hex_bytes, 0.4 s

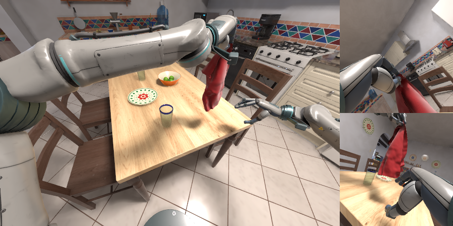R 345 374 390, -66 73 18, -50 -60 63, 70, tips 14 5 122, 21 90 123, 4 90 123, -13 91 119, -28 90 104. L 193 96 435, 51 61 61, -39 79 -47, 0, tips 17 -46 118, 22 -59 122, 4 -55 122, -12 -53 120, -28 -55 107. Camera 544, 0 69 73, 100 0 0

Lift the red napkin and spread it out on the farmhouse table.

79898B827917A5B9EF3FC800800800800800800800800800800800800800800800800800800800800800FFF800800800800800800800800800800800800800800800
